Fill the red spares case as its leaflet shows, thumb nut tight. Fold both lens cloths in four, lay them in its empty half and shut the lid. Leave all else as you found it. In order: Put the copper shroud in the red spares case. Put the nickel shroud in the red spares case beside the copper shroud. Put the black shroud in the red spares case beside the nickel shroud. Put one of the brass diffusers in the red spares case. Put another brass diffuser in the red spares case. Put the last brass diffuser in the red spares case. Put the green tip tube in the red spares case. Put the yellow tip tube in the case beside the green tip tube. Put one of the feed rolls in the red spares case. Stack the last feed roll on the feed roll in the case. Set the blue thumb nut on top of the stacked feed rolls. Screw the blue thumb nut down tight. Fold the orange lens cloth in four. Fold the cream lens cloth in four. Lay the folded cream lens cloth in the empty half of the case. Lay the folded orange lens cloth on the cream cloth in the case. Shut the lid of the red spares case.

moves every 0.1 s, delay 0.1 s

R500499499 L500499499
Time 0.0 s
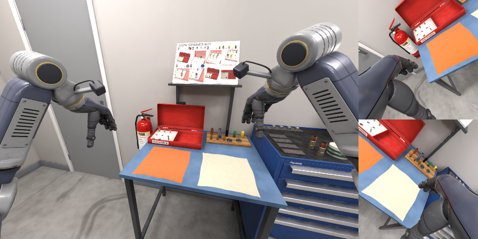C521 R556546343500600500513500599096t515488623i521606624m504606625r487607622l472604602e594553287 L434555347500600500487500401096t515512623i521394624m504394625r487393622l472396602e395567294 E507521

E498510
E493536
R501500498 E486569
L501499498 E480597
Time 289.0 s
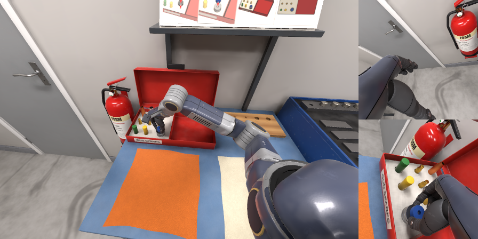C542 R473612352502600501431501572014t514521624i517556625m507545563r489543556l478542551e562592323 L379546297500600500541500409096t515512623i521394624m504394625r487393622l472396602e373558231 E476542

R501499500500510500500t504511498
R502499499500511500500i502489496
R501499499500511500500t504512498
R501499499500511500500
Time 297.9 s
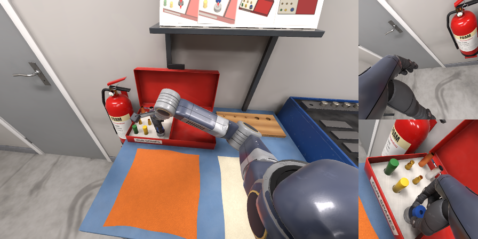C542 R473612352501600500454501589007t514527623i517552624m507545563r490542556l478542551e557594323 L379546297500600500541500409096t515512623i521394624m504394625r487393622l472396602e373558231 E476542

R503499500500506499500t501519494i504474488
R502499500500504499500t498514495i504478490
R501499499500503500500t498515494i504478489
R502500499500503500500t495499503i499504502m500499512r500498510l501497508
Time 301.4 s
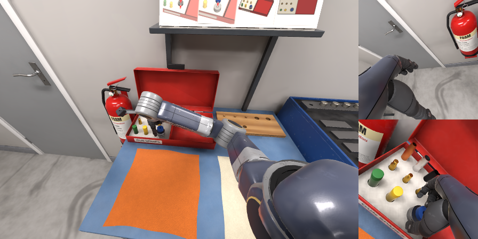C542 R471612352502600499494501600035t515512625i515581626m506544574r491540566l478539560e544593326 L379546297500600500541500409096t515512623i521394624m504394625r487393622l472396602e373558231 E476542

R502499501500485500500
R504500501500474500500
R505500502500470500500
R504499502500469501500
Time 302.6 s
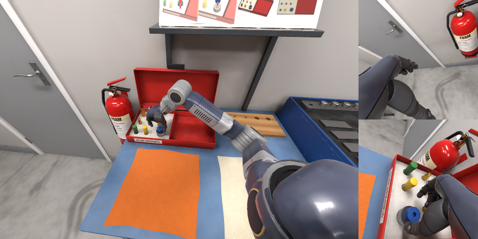C542 R473612354502600501411501545036t515511624i515581626m506544574r491540566l478539560e561596321 L379546297500600500541500409096t515512623i521394624m504394625r487393622l472396602e373558231 E476542

hold
Rt499503500
hold
Rt500503501
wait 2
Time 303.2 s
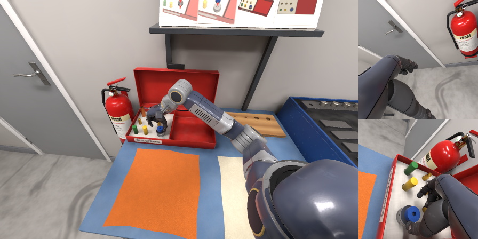C542 R473612354502600501411501545035t514512625i515581626m506544574r491540566l478539560e561596321 L379546297500600500541500409096t515512623i521394624m504394625r487393622l472396602e373558231 E476542

Rt501501500i500495500
Rt501500500
Rt501499500
Ri500494500
Ri500494500
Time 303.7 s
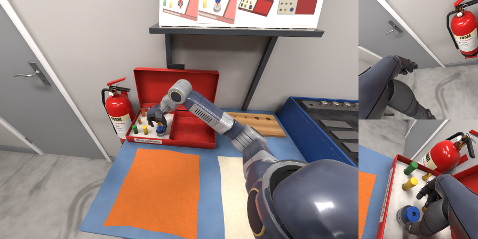C542 R473612354502600501411501545034t515511625i515577626m506544574r491540566l478539560e561596321 L379546297500600500541500409096t515512623i521394624m504394625r487393622l472396602e373558231 E476542

Ri500493500
Ri500493500
Ri500493500
Ri500493500
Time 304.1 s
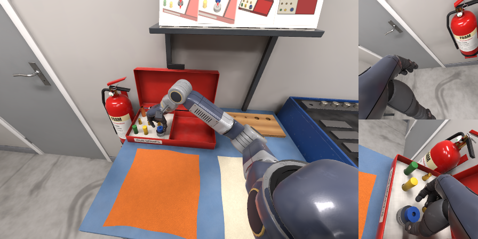C542 R473612354502600501411501545030t515511625i515568626m506544574r491540566l478539560e561596321 L379546297500600500541500409096t515512623i521394624m504394625r487393622l472396602e373558231 E476542

Ri500493500
Ri500493500
Ri501492500
Ri501492500
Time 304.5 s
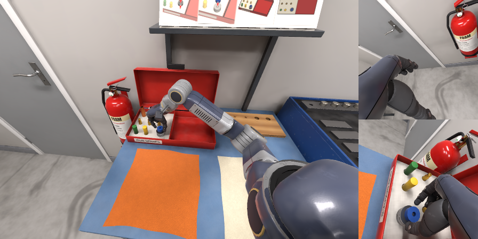C542 R473612354502600501411501545026t515511625i515560626m506544574r491540566l478539560e561596321 L379546297500600500541500409096t515512623i521394624m504394625r487393622l472396602e373558231 E476542

Ri501492499
Rt500510499i501492497m500500499r500500499
Rt501521497i503484493m500500497r500500497l501500498
Rt502532493i505475487
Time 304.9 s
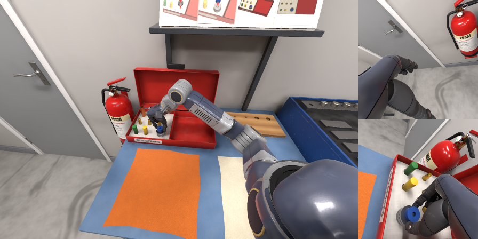C542 R473612354502600501411501545021t515512625i517552626m506544574r491540566l478539560e561596321 L379546297500600500541500409096t515512623i521394624m504394625r487393622l472396602e373558231 E476542

Rt503535491i506471484m500500497r500500497l501500497
Rt503535491i506471484m500500497r499500497
Ri506470484m500500497l501500497
Rm500500497r500500497
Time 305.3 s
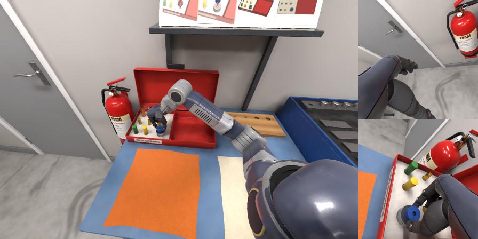C542 R473612354502600501411501545018t514515624i517551625m506544570r490540562l479539557e561596321 L379546297500600500541500409096t515512623i521394624m504394625r487393622l472396602e373558231 E476542

Rm500500497l500500498
Rm500500497r500501497l500500498
R501499499
Rm500500497r500501498l500501498
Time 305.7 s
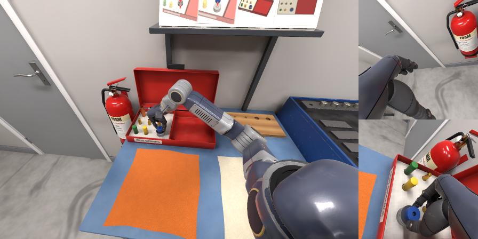C542 R473612354502600501411501545018t514514624i517550625m506544566r490540559l479539554e561596321 L379546297500600500541500409096t515512623i521394624m504394625r487393622l472396602e373558231 E476542

hold
Rm500501498r500501498
hold
Rm500501499r499501499l500501499
hold
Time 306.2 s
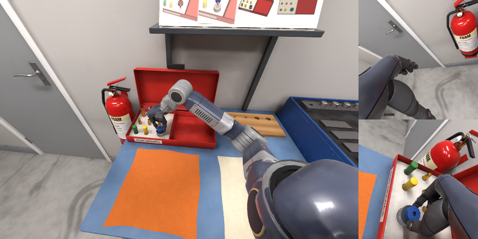C542 R473612354501600501411501545018t514515624i517551625m506545563r490542556l478541552e561596321 L379546297500600500541500409096t515512623i521394624m504394625r487393622l472396602e373558231 E476542

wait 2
R501500500500501500500
R501500500500505500500
R501499499500509500500
R501499499500511500500
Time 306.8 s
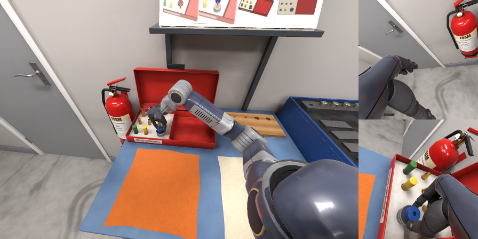C542 R473612354501600501413501549018t513515624i517551625m506545563r490542556l478541551e561597321 L379546297500600500541500409096t515512623i521394624m504394625r487393622l472396602e373558231 E476542

R500500499500511500500
R500499499500511500500
R501499499500511499500t509535491r500501499l500501499
R501499499500511499500
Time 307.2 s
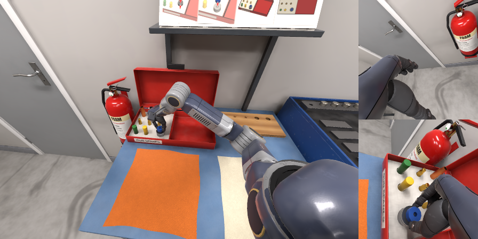C542 R473612354501600500422501563018t508515624i517551625m506545563r490542556l478541551e560597321 L379546297500600500541500409096t515512623i521394624m504394625r487393622l472396602e373558231 E476542

R500499499500511500500t512534491
R500499499500510500500
R501499498500507500500t516535491i506471484
R501499498500505499500
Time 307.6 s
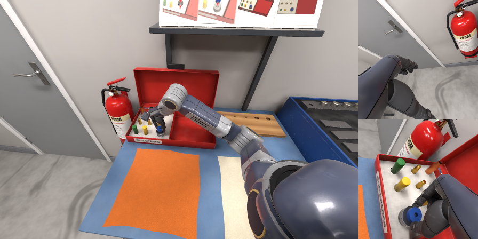C542 R473612354501600500433501574017t505516623i517550625m506545563r490543555l478542550e559597321 L379546297500600500541500409096t515512623i521394624m504394625r487393622l472396602e373558231 E476542

R500499499500499500500
Rt519535491
hold
hold
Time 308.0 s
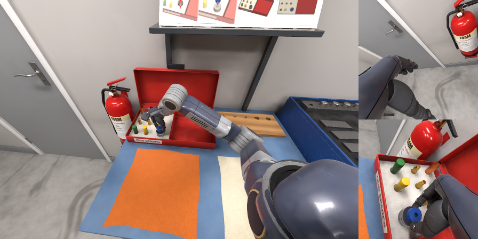C542 R473612354501600501432500573017t506515624i517550625m506545563r490543555l478542550e559597321 L379546297500600500541500409096t515512623i521394624m504394625r487393622l472396602e373558231 E476542

Rt520536490i506472484
Rt513522497i503482492
Rt502504500i500497499
Rt500499500i500501500
Rt500498500i499502500
Rt502497500i500503500
Rt503496500i499509500m500499502r500499502l500499501
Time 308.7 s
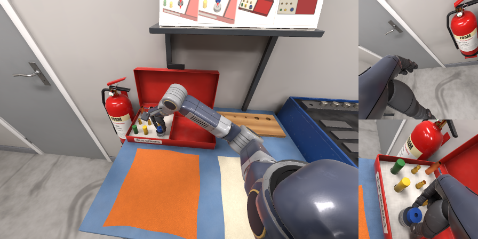C542 R473612354501600500432500573021t504513624i517552626m506545563r490543555l478542550e559597321 L379546297500600500541500409096t515512623i521394624m504394625r487393622l472396602e373558231 E476542

Rt507491500i499523499m500500502r500497503l501497503
Rt508489500i499524500m500499507r500500505l500499504
Rt506496501i499520500m500499504r500499504l501498504
Rt503503500m500499508r500500506l501499505
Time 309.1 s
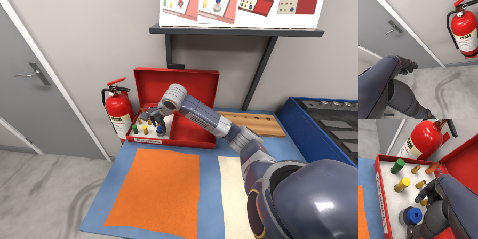C542 R473612354501600500432501574042t512503624i516575625m506544567r490541559l478540554e559597321 L379546297500600500541500409096t515512623i521394624m504394625r487393622l472396602e373558231 E476542

Rt502507500r500499505
Rt501508500r500500504l500500503
Rt501506500m500500502l500500502
Rr500500501
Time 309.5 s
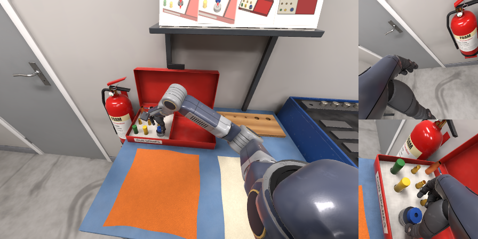C542 R473612354501600500432501574039t515509624i515581625m506543573r490540565l479539558e559597321 L379546297500600500541500409096t515512623i521394624m504394625r487393622l472396602e373558231 E476542

hold
hold
R503499498500497500500t500499500i500495500
R505499496500495500500
R506499496500494501500t500499500i500495500
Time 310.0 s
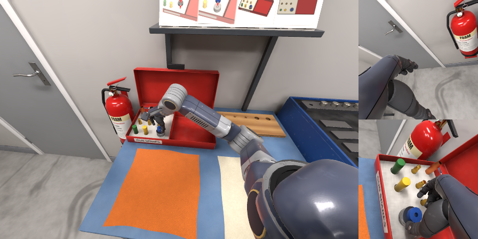C542 R473612354501600500431501572035t515512624i515580625m506543574r490540566l478539559e559597321 L379546297500600500541500409096t515512623i521394624m504394625r487393622l472396602e373558231 E476542

R506499496500494501500t500506500i500497500
R506499496500495501500t500504500i500499500
R506498496500495501500t500505500
Ri500497499
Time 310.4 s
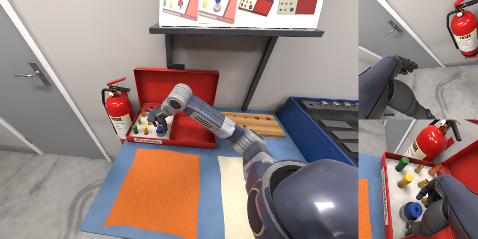C542 R476612353500600500425500566029t515515624i515575625m506543574r490540566l478539559e562599320 L379546297500600500541500409096t515512623i521394624m504394625r487393622l472396602e373558231 E476542

R501499498500499500500t501509499i501490498m500500498r500500498l501501498
Rt500502500i500498500m500501500r500500501l501500500
Ri500504501r500500501
Rt499501501i499504501m500500501l500500501
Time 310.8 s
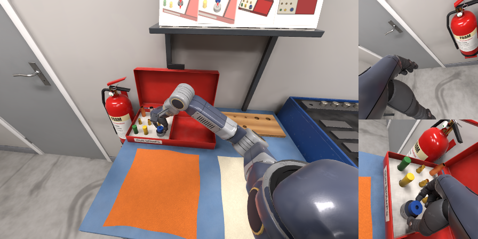C542 R476611352500600500423500564021t516521624i516569624m506543573r490540565l479539558e563599319 L379546297500600500541500409096t515512623i521394624m504394625r487393622l472396602e373558231 E476542

Rt499504500
Rt500505500
Rt500505500
Rt500504500
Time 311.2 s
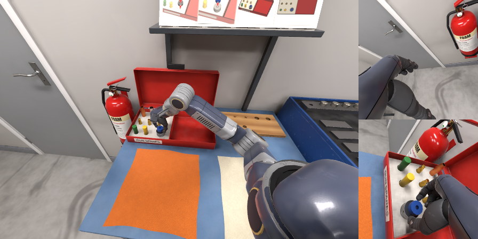C542 R476611352500600500423500564020t515523624i515574625m506544574r490540566l479539559e563599319 L379546297500600500541500409096t515512623i521394624m504394625r487393622l472396602e373558231 E476542

Rt500504500
Rt500504500
Rt500499500i500499500
Rt500507498i501491498m500500499r500500499l500500499
Rt501517495i502481496m500500497r500500497l500500498
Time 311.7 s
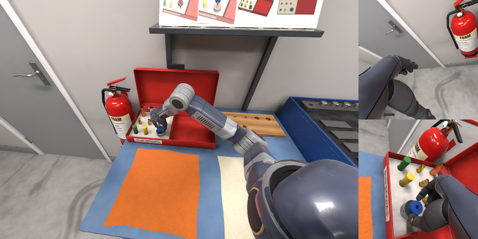C542 R476611352500600500423500564016t515527624i515571625m506543574r490540566l479539559e563599319 L379546297500600500541500409096t515512623i521394624m504394625r487393622l472396602e373558231 E476542

Rt503527490i504473491m500500497l501500497
R501499500t503528489i504475491m500500497r500500497
Rt503529489i504474491m500500497r500500497l501501497
R501499500m500500497r500500497
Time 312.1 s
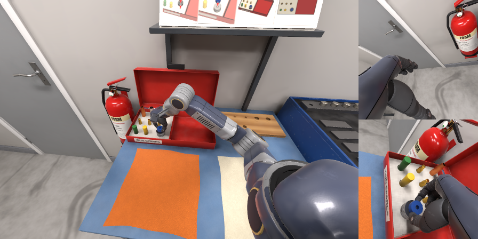C542 R476612352500600500423500564011t516529624i517567624m507544570r490540562l479539556e563599319 L379546297500600500541500409096t515512623i521394624m504394625r487393622l472396602e373558231 E476542

Rm500500497r500500497l500500498
Ri501475490m500500497r500500497l500500498
hold
Rm500500497r500501497l500501498
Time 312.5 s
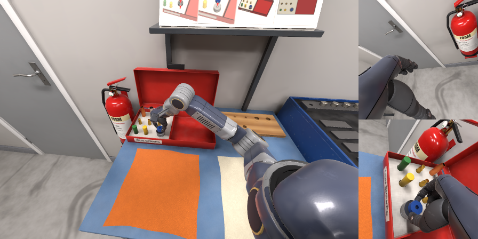C542 R476611352500600500423500564011t516529624i515566624m507544566r490540559l479540553e563599319 L379546297500600500541500409096t515512623i521394624m504394625r487393622l472396602e373558231 E476542

hold
hold
R502499501500503500500t503529489m500501498r499501499l500501499
R502499501500505500500
R502499501500506500500
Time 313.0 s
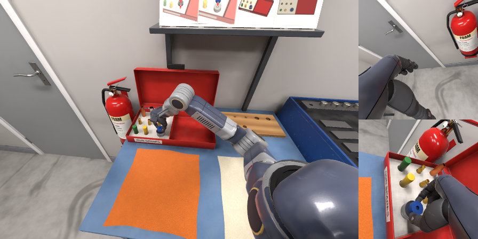C542 R476611352500600500424500565011t515529624i515566624m507544564r490541557l479541552e563599319 L379546297500600500541500409096t515512623i521394624m504394625r487393622l472396602e373558231 E476542

R502500501500506500500m500501500r500502499
R502500501500506500500
R502499501500507499500
R502499500500507499500
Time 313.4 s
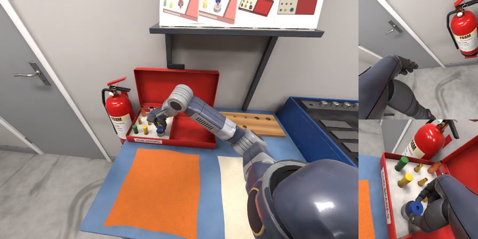C542 R476611352500600500430500572012t514529624i515567624m507545563r490543556l478542551e561599320 L379546297500600500541500409096t515512623i521394624m504394625r487393622l472396602e373558231 E476542

R502500500501506500500
R502500500501506500500
R502499500500506500500t505527490i504478492
R502499500500506500500t506529489i505475491
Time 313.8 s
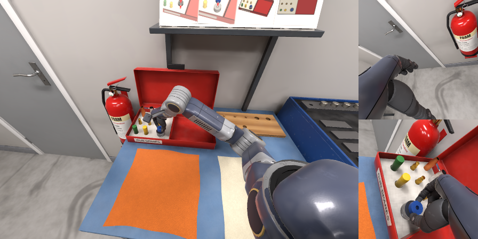C542 R476611352500600500436500577012t513529624i515566624m507545563r490543556l478542551e561599320 L379546297500600500541500409096t515512623i521394624m504394625r487393622l472396602e373558231 E476542

R502499500500506500500e498496503
R501500500500506500500t506526490i502478492
R500500499500506500500t505522493i499481494
R500499499500506500500t505520494i498483495
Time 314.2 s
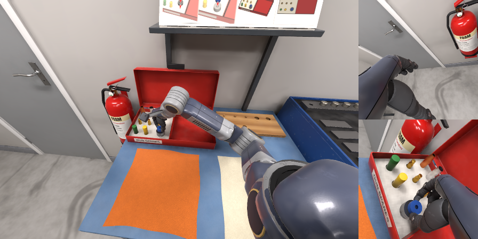C542 R476611352500600500443500582012t514529624i519567625m507545563r490543556l478542551e560598321 L379546297500600500541500409096t515512623i521394624m504394625r487393622l472396602e373558231 E476542

R501500500500506500500t507522493i501482494
R502500500500506500500t509525491i502479492
R502499500500506500500t509528489i503477491
R501499499500506499500t510530488i503476490
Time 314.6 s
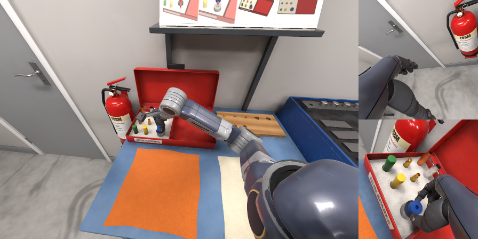C542 R476611352500600500451499587011t512529624i517566625m507545563r490543556l478542551e558598321 L379546297500600500541500409096t515512623i521394624m504394625r487393622l472396602e373558231 E476542

R501499499500506500500
R501499499500504500500
hold
hold
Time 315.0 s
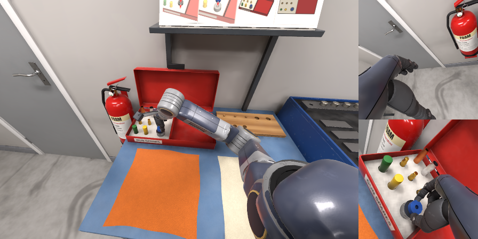C542 R476611352500600500457500590011t512530624i518566625m507545563r490543556l478542551e557598321 L379546297500600500541500409096t515512623i521394624m504394625r487393622l472396602e373558231 E476542

Rt503516495i500485495m500500501
Rt500502499i500499499m500500502r500499501l500500501
Rt499495500i501505500r500499502l500499502
Rt497497500i505503500m500500502r500499503
Rt492501500i509499500m500500502l501499502
Rt488506500i512494500m500500502r500500502l501500502
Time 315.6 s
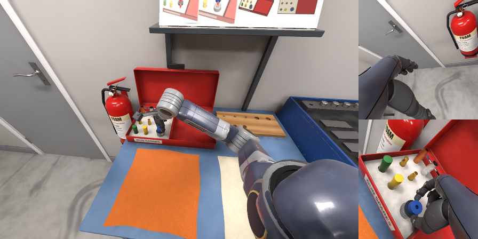C542 R476611352500600500457500590016t507527623i523569625m507545566r490542559l478541553e556598322 L379546297500600500541500409096t515512623i521394624m504394625r487393622l472396602e373558231 E476542

Rt489508500i511492500m500500502
Rt496509500i504492499r500500501
Rt506512500i496488498m500500502r500500501l500500501
Rt513515498i491485495
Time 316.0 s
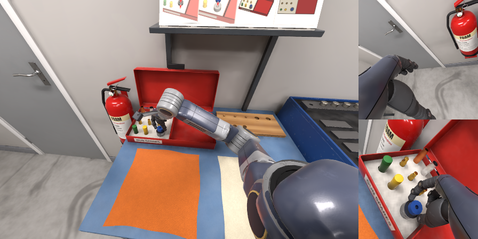C542 R476611352500600500458500591001t499536624i531559624m507545568r490542560l479541555e556598322 L379546297500600500541500409096t515512623i521394624m504394625r487393622l472396602e373558231 E476542

Rt516510499i492488496r500500501
hold
R501500500t515510498i493488495
Rt516511497i493488495l501500501
Rt517512496i492488494
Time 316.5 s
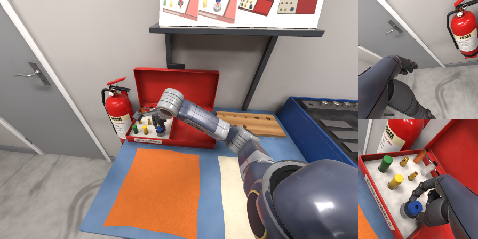C542 R476611352500600500457500590001t501536624i529560624m507545569r490542561l478541555e556598322 L379546297500600500541500409096t515512623i521394624m504394625r487393622l472396602e373558231 E476542

Rt518513495i492487494
Rt519514495i493487494m500500501
Rt520515495i494486494
hold
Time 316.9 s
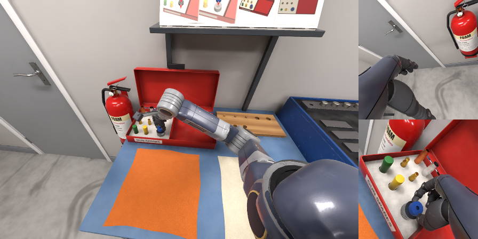C542 R476611352500600500456500590005t500533622i522562624m507545569r490542561l479541556e557598321 L379546297500600500541500409096t515512623i521394624m504394625r487393622l472396602e373558231 E476542

Rt517497501i494503500
Rt516495501i495505500
Rt516494501i496507500
Rt506497500i500504500
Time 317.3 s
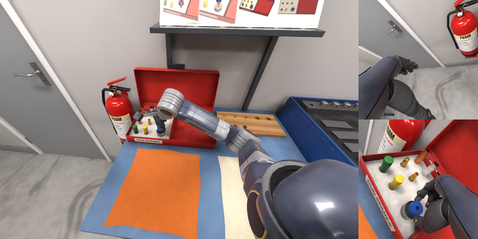C542 R477611352500600500457500590015t512527623i515568625m507545570r490542561l479541556e557598321 L379546297500600500541500409096t515512623i521394624m504394625r487393622l472396602e373558231 E476542

Rt493499500i507501500
Rt484504500i514496500
Rt483509500i516491500r500500501
Rt489510500i510491500
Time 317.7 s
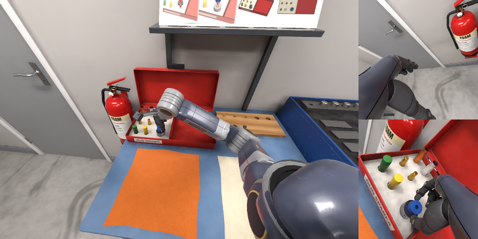C542 R476611352500600500457500590016t508526623i523570625m507545570r490542561l479541556e557598322 L379546297500600500541500409096t515512623i521394624m504394625r487393622l472396602e373558231 E476542

Rt501512500i501489499
Rt511515499i493486496
Rt514516497i490484494
Rt515510499i492487495
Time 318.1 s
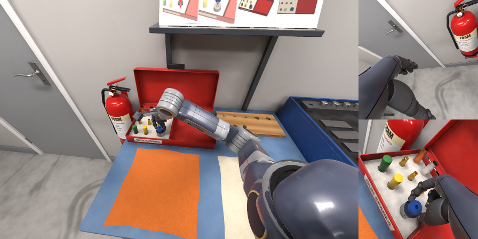C542 R476611352500600500458500591001t500536624i531560625m507545570r490542562l479541556e556598322 L379546297500600500541500409096t515512623i521394624m504394625r487393622l472396602e373558231 E476542

Rt515510498i493488495
Rt516510498i493487495
Rt516512496i492487494
Rt517513495i492487493
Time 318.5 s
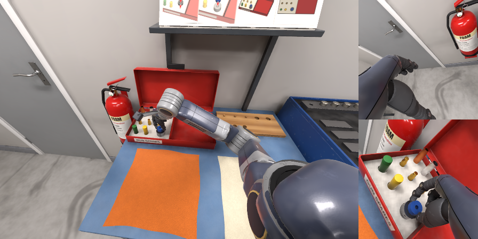C542 R476611352500600500457500590002t501535623i528561625m507545570r490542562l479541556e556598322 L379546297500600500541500409096t515512623i521394624m504394625r487393622l472396602e373558231 E476542

Rt519514495i493486494
Rt519515495i493486494
Rt520516495
hold
